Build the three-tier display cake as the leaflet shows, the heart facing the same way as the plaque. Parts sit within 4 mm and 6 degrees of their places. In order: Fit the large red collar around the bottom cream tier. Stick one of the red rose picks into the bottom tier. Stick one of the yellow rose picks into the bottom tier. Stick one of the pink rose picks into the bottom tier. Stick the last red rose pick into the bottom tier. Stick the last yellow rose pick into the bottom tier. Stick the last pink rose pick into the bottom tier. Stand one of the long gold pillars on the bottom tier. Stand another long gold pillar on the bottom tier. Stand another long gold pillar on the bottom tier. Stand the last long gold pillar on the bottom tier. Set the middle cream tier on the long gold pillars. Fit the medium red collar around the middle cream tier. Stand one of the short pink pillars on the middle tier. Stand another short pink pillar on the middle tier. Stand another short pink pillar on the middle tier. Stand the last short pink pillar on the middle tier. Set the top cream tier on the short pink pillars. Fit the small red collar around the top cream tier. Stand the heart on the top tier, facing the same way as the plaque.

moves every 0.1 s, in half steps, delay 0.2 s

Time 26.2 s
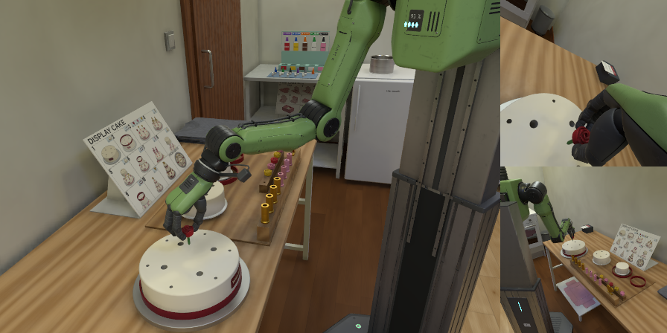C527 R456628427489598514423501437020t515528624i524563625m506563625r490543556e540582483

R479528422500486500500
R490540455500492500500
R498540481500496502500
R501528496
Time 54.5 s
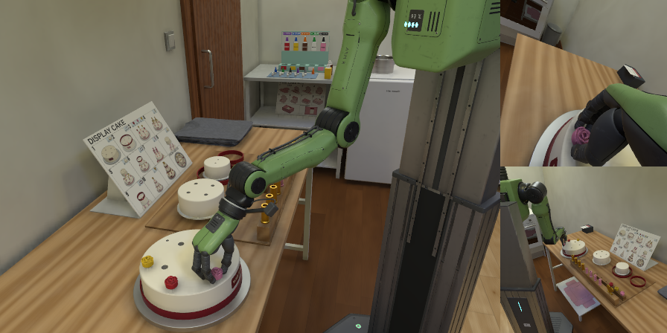C527 R474646413498600500422498438020t515527624i525562626m506562626r490543556e550584474

R500498500t500497500i500503500m500503500
R500496500t500496500i500504500m500504500
R500492500t500490500i499513500m500512500r500498504
R502472500t500494500i499511500r500499505
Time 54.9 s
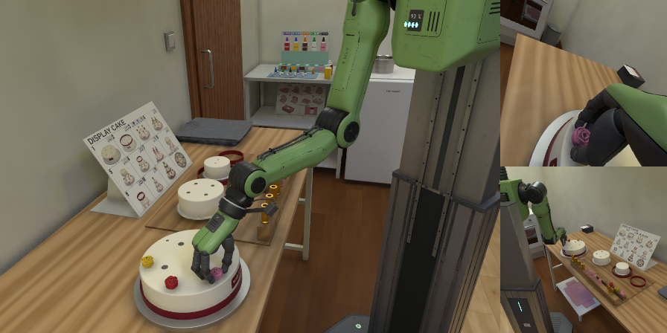C527 R474646413498600500422498438025t515524624i525564626m507564626r490543556e550584474

R503448507498502500500t500497500r500499505
R507436536498508500500r500499506
R512440572500514500500
R520464604502520500500r500499504
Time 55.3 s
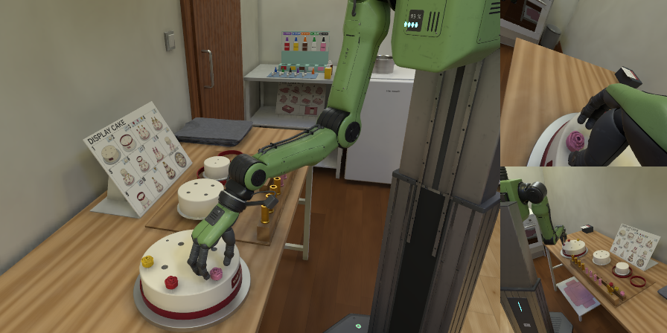C527 R475640414498600499421497438044t515517624i524576626m507576626r490542560e551585475

R527488623502524500500
R531504630502524500500m500499500
R532506630502524500500
R532506629504522501500
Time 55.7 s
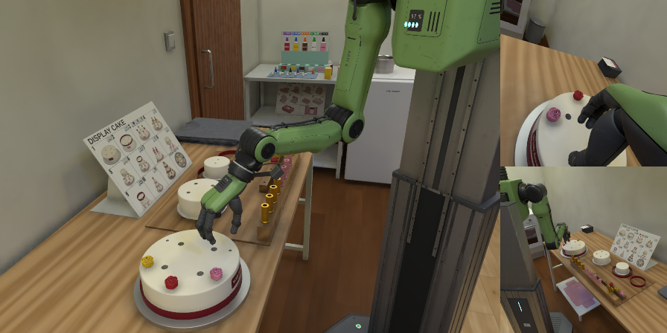C527 R479631434497600500414497450044t515518624i524576626m507576626r490540566e558587492

R530506628504520501500
R528504630506520499500
R525500631506520499500
R519496632505522497500
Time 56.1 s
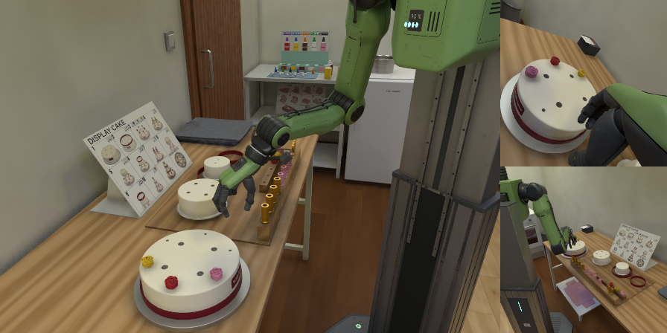C527 R486633461496600502407497465043t515518624i524576626m507575626r490540566e565582519

R513494631505528495500
R507494632507538493500
R505496629507548493500
R510502628507558495500
